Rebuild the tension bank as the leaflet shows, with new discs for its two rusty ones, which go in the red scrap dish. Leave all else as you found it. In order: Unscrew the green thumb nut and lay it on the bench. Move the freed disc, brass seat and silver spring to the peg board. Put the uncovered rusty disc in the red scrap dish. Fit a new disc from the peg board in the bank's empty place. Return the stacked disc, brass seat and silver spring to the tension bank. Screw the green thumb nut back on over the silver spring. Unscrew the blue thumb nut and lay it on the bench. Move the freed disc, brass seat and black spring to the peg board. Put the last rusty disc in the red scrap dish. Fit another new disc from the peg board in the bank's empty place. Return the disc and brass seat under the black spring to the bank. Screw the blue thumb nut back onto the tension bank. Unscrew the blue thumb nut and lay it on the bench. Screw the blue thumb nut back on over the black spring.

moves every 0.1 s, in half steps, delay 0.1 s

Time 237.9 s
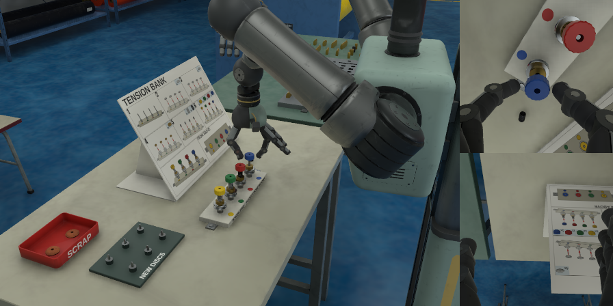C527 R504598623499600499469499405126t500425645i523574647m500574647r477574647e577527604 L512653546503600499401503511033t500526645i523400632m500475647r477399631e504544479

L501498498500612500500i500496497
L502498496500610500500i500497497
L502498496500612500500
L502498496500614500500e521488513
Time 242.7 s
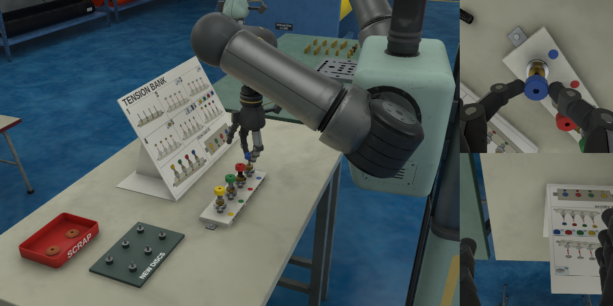C527 R504599623499600499469499405126t500425645i523574647m500574647r477574647e578527604 L512653546499600503532503405024t500522645i523414640m500480647r477413640e495557476

L499498497500606500500t500502500m500499500
L501498498500612500500t500504500m500497500
L501498498500614500500m500496500
L501498498500614500500i500497498m500496500r500497498
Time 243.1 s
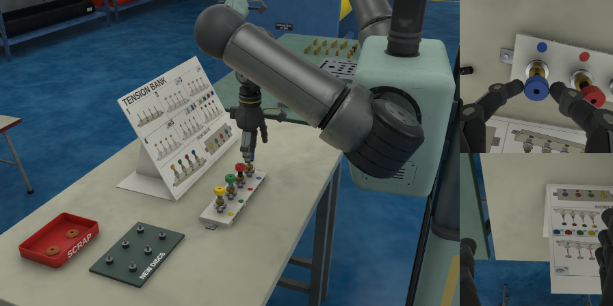C527 R504599623500600499469499405126t500425645i523574647m500574647r477574647e577527604 L512653546501600502452503412029t500525645i523414640m500478647r477413640e497552476

L501498498500614500500i500491494r500491494e522472509
L499498497500612500500i500490493r500490494
L501498498500612500500i500491494r500491494
L501500498500612500500i500494496r500493495e531472515
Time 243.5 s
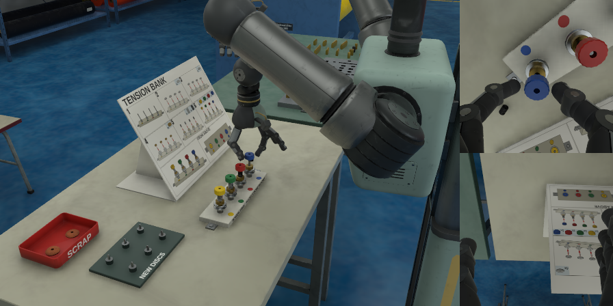C527 R504599623500600499469499405126t500425645i523574647m500574647r477574647e577527604 L512653546503600501405503469033t500526645i523405635m500475647r477404634e500548477

L501498498500612500500i500495496r500495496
L502498496500614500500i500496497
L503498497500614500500e536474517
L502498496500612500500r500499499
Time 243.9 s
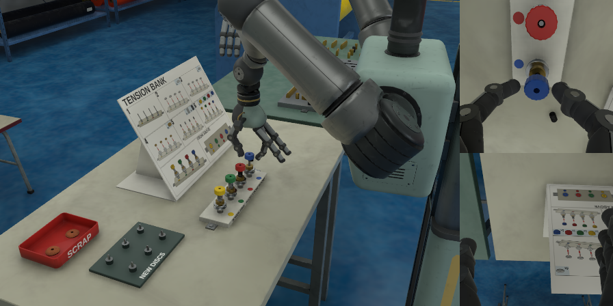C527 R504599623500600499469499405126t500425645i523574647m500574647r477574647e577527604 L512653546502600498414503552033t500526645i523398630m500475647r477398630e507541480

L501498498500610500500e521488513
L503500499500610500500e509498510
L501498498500612500500e502502505
L502498496500614500500e497506501
